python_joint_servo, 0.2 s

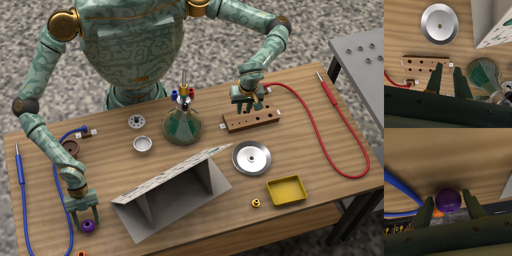R joints 48 42 -55 78 48 -54 -131, 631 -322 25, 61 2 -79, -5 100 -2, 56. L joints 81 60 -64 111 131 -128 -95, 462 304 252, 0 0 -100, -18 -98 0, 22. Torso joints 288. Base. Camera 1387 -223 1719, -51 19 -84, 30 95 3
right.servo_j([0.830, 0.735, -0.959, 1.361, 0.832, -0.935, -2.281])
right.gripper.move(0.056)
left.servo_j([1.415, 1.039, -1.122, 1.942, 2.279, -2.238, -1.664])
left.gripper.move(0.022)
torso.move(0.288)
base.move(0.000, 0.000, 0.000)

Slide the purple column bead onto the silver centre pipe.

right.servo_j([0.832, 0.734, -0.960, 1.360, 0.835, -0.936, -2.282])
right.gripper.move(0.051)
